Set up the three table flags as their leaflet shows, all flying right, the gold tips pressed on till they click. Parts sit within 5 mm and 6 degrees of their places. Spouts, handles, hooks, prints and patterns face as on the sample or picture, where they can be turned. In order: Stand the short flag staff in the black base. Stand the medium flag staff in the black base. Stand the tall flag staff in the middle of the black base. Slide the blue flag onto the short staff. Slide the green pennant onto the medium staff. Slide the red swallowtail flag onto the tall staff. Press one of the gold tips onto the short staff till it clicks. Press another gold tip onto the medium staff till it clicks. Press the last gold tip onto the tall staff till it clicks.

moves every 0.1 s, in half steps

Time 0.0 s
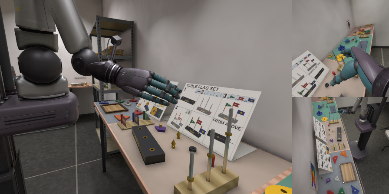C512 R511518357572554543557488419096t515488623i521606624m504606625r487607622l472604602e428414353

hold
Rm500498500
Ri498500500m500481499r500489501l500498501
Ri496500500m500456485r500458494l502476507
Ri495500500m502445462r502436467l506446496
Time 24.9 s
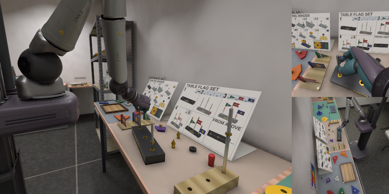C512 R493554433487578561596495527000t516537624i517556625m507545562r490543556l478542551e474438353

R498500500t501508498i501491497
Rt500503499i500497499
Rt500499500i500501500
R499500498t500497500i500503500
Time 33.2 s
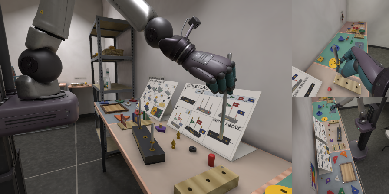C512 R552515343557577529546500411001t515533624i516553626m507545563r490542556l478542551e447418372

B501505500
B502513500
B504522500
B506531500
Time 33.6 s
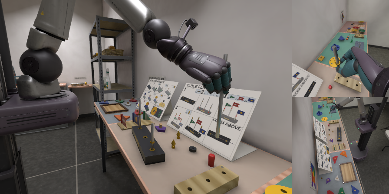C512 R550516347557577530547500411001t515533624i516553626m507545563r490542556l478542551e444417377

B507539500
B508546500
B509552500
B510558500
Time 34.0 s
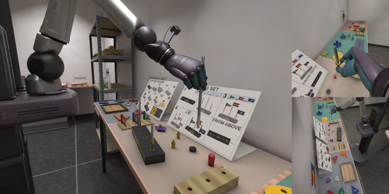C512 R542515366557577529547500411001t515533624i516553626m507545563r490542556l478542551e436417395

B511562501
B512565501
B512567500
B512567500
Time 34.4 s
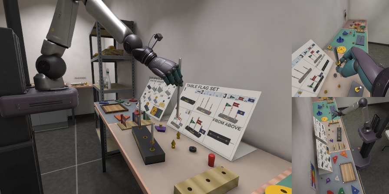C512 R530515393557577529547500412001t515533624i516553626m507545563r490542556l478542551e425418421

R496498499 B512567500
B511565500
B511562500
B510558500
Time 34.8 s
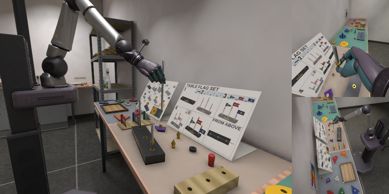C512 R518515420557577529547499412001t515533624i516553626m507545563r490542556l478542551e413418448

B510553500
Rt503513496r500501499 B508546500
B507539500
B506532500
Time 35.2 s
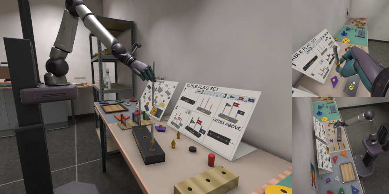C512 R509515439557577529547499412001t515533624i516553626m507545563r490543556l478542551e404417467

B504523500
B502514500
hold
hold
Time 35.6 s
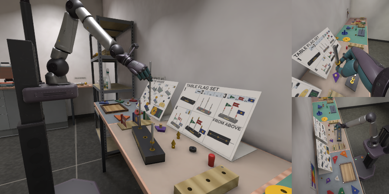C512 R506515446557577529547499412001t515533624i516553626m507545563r490543556l478542551e401418474

hold
hold
hold
R494508482500502500500
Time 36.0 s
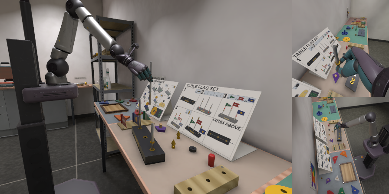C512 R506515445557577529547500412001t515533624i516553626m507545563r490543556l478542551e401418474

R489518460500506500500
R482536428500512500500
R479548408500516500500
R475556391500518498500
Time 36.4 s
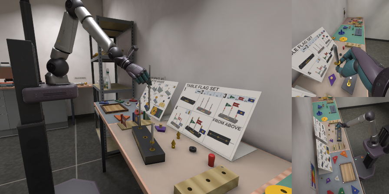C512 R504521435558577526542499409001t515533624i516553626m507545563r490543556l478542551e404419467

R474560387500518498500
R472560384500518498500
R475560391500518500500
R478560412502516500500
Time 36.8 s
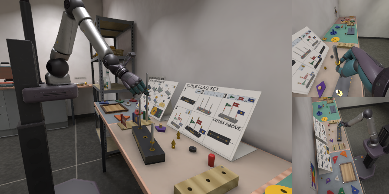C512 R500531415561577520532499405001t515533624i516553626m507545563r490543556l478542551e409424453

R484560439500512500500
R490556465
R494548482
R496530493
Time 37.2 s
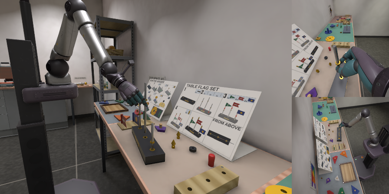C512 R498541407562577517527500404001t515533624i516553626m507545563r490543556l478542551e414430446

hold
hold
hold
R498504500
